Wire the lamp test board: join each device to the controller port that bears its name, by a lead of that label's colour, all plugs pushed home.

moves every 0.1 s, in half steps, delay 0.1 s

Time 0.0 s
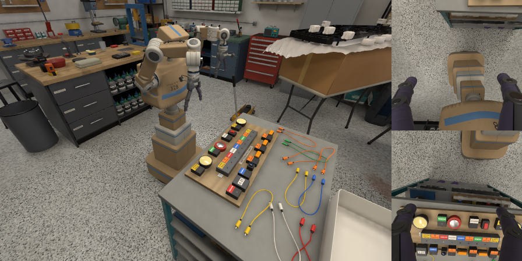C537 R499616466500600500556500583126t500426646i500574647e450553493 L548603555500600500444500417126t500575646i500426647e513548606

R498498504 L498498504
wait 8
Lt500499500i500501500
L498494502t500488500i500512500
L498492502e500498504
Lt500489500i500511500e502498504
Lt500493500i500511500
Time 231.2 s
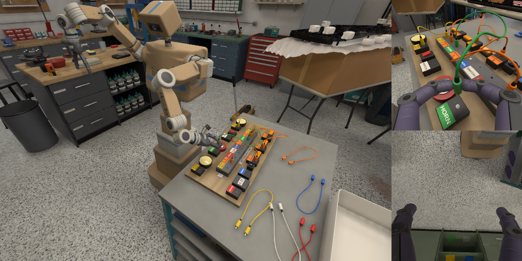C537 R341582507499600498579500438126t500426646i500574647e371520556 L534653427582543538541502409008t500513630i500489631e466578447

L500510504t500489493i500518489
Lt500491494i500515491
hold
hold
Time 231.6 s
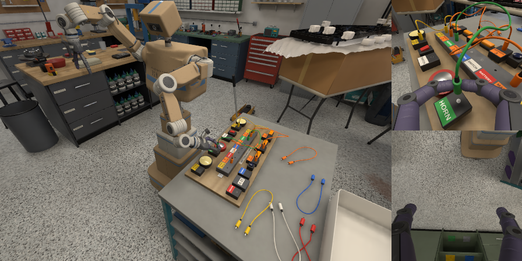C537 R341582507499600498579500438126t500426646i500574647e371520556 L533658427582544537541502409008t500513630i500489631e467581446

hold
L502496500
hold
L502498500
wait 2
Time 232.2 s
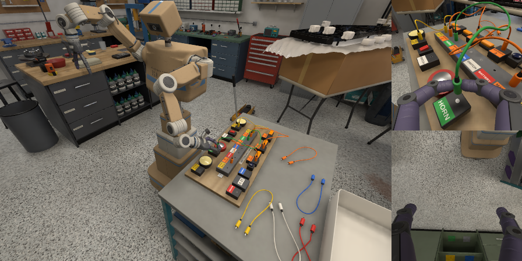C537 R341582507499600498579500438126t500426646i500574647e371520556 L534658427582544537541502409008t500513630i500489631e467581446

hold
L500500502
L498504502
L496506502500500498500
L494508503
L494508503
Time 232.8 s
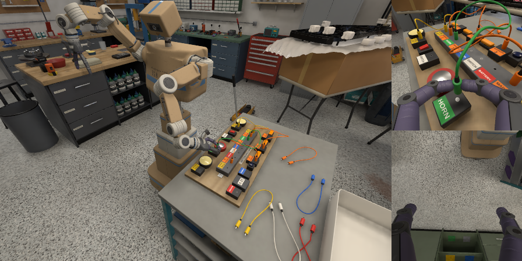C537 R341582507499600498579500438126t500426646i500574647e371520556 L533659427582543537541502409008t500513630i500489631e467582446

L496508502
L500508502e502518500
L502508502e502518502
L502504502
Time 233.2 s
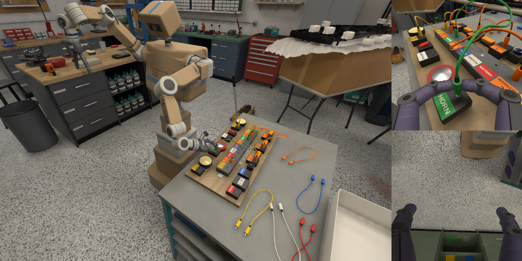C537 R341582507499600498579500438126t500426646i500574647e371520556 L532661426582543537541502409008t500513630i500489631e467584446

L500504502500500500500
L500504502
L500504502
L502502502
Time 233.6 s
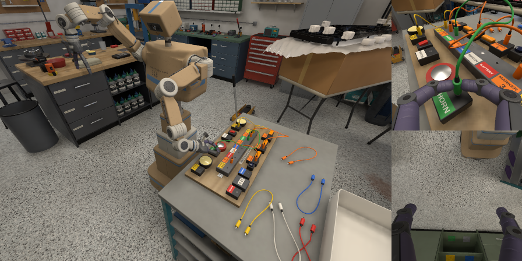C537 R341582507499600498579500438126t500426646i500574647e371520556 L532663427582543537541502409008t500513630i500489631e467586446

L502504502t500490494i500516490
L502504502t500488493i500519488
L502506502t500486491i500522485
L502508502t500484489i500524482
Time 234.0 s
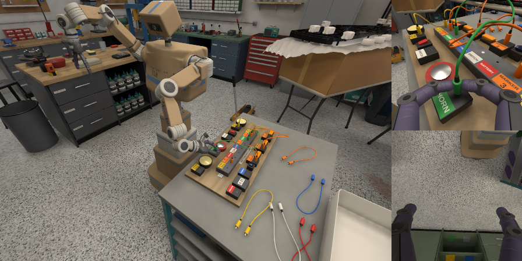C537 R341582507499600498579500438126t500426646i500574647e371520556 L532664427582543538541502409008t500513630i500489630e468587445

L502508502t500482487i500527479
L502498502t500480486i500529476
hold
hold
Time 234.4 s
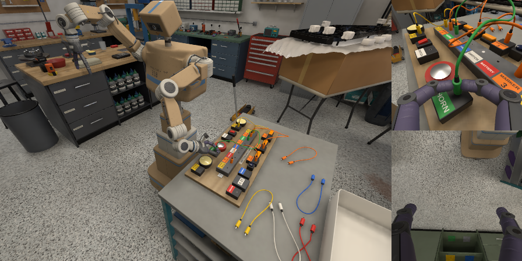C537 R341582507499600498579500438126t500426646i500574647e371520556 L532664427582543537541502409008t500513629i500489630e468587445

Li500530476
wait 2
Lt500483488i500527479
L500500502t500486491i500523484
L502504502t500489493i500518488
L502508502t500491495i500516491
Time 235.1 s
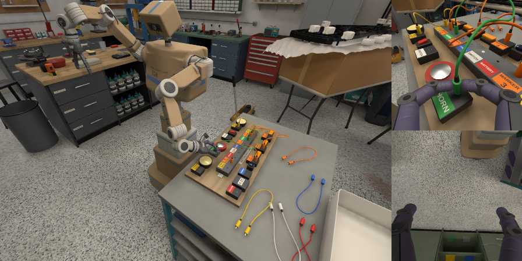C537 R341582507499600498579500438126t500426646i500574647e371520556 L532664427582543538541502409008t500513630i500489631e468587445

L502510502t500489493i500519488
L500512502t500487492i500521486
L502516502t500485490i500524483
L502514502t500483488i500526480
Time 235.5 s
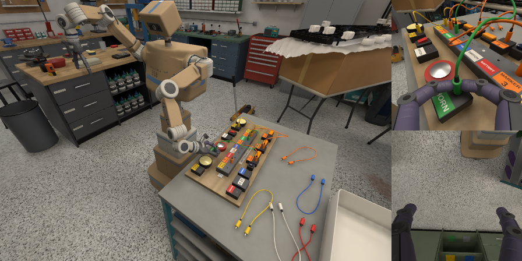C537 R341582507499600498579500438126t500426646i500574647e371520556 L532665427582543537541501409008t500513629i500489630e468588445

L502514502t500482487i500529477
L502518502t500481486i500530476
L502520502
L502524502
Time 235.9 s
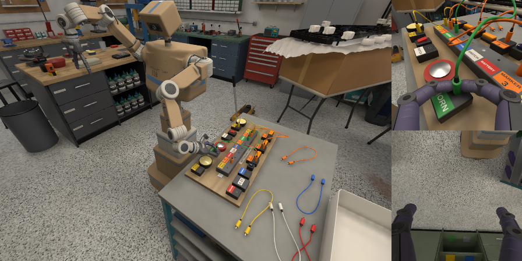C537 R340582508499600498579500438126t500426646i500574647e371520556 L532666427582542538541501409007t500512629i500489630e469589445

L502500500
hold
hold
hold
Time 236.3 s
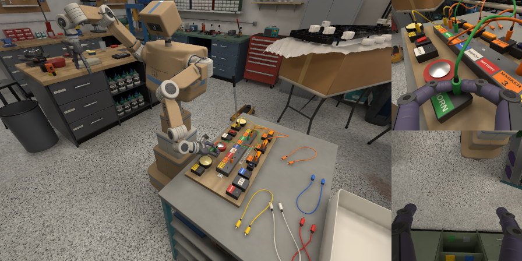C537 R341582507499600498579500438126t500426646i500574647e371520555 L533666426582543538541502409007t500512629i500488630e469588445

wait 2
L500500502t500490494i500517490
Lt500501500i500501500
Lt500502500i500498500
Lt500504500i500496500
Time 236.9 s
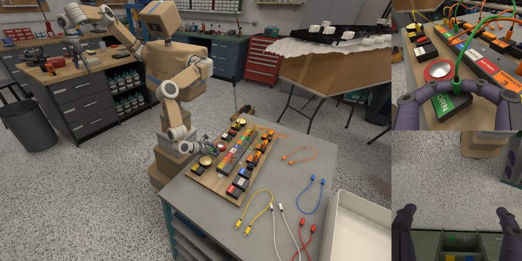C537 R341582507499600498579500438126t500426646i500574647e371520556 L532666426582543537541501409008t500513629i500488631e469588445

Lt500507501i500493500
Lt500507501i500493500
Lt500503501i500496500
L500496502
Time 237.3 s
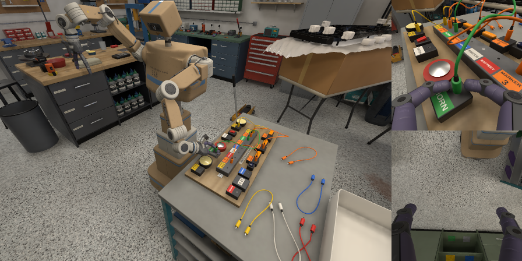C537 R341582507499600498579500438126t500426646i500574647e371520556 L532666426582543537541502409021t500520630i500482631e469589445

Lt500499500
hold
L500496502
L498496500
L488488497
L475476491
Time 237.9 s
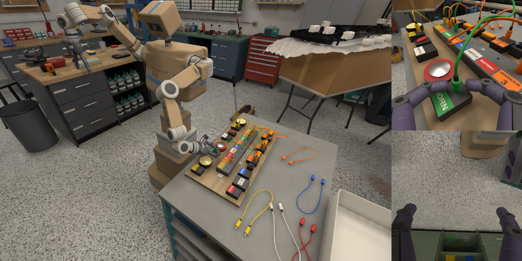C537 R341582507499600498579500438126t500426646i500574647e371520556 L532666426582543537541502409023t500520630i500480631e469588445

L462458486
L454440481
L458422482
L471406489
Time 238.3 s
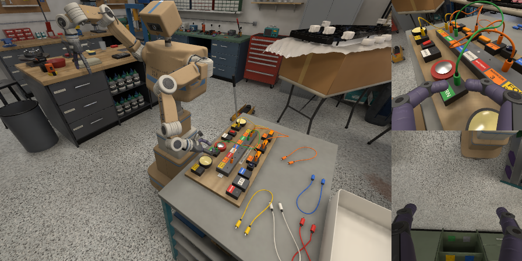C537 R341582507499600498579500438126t500426646i500574647e371520556 L524656422582543537540501409023t500520630i500480631e466583446

L483398496
L494394499
L500396502
L502400502
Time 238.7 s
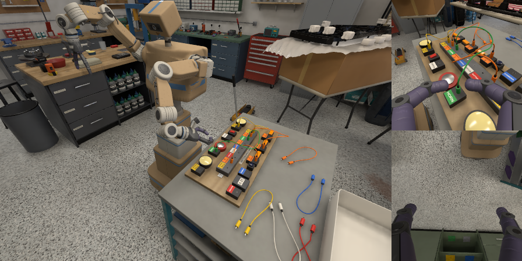C537 R341582507499600498579500438126t500426646i500574647e371520556 L520636421582543537541501409023t500520630i500480631e462569451

L502412502
L502432502
L502456504
L502478502
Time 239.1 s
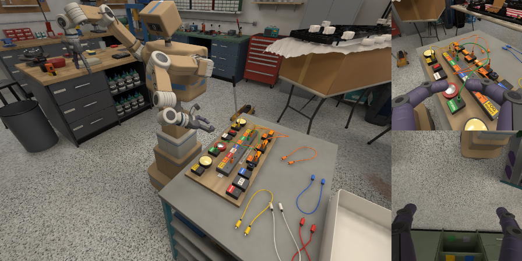C537 R341582507499600498579500438126t500426646i500574647e371520556 L520620421582543537541501409023t500520630i500480631e460560456

hold
L502498502
hold
B497502500
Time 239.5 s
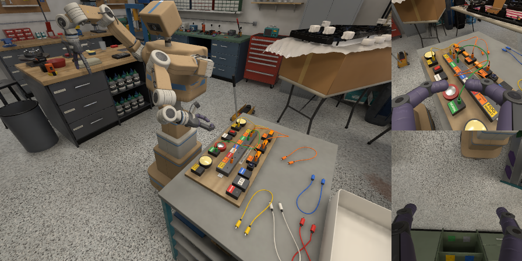C537 R341582507499600498579500438126t500426646i500574647e371520556 L520618421582543537541502409023t500520630i500480631e460559456

B489508500
B478517500
B468525500
B459531500
